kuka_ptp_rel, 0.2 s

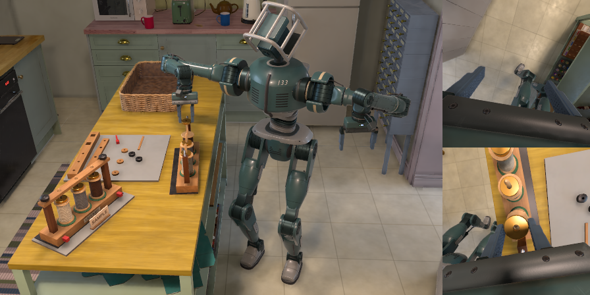R joints 122 79 -102 128 -78 87 20, 367 -292 209, 23 13 -96, 50 -87 0, 43. L joints 114 97 -87 120 -79 115 -126, 289 441 219, 0 1 -100, 48 -87 -1, 110. Torso joints 410. Base. Camera 1911 735 1179, -75 -41 -52, -47 88 -3

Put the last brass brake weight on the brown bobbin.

R: PTP_REL {A1 -1.25, A2 0.52, A3 -0.69, A4 0.75, A5 -1.46, A6 -1.33, A7 0.03}
R: GRIP(27.2)
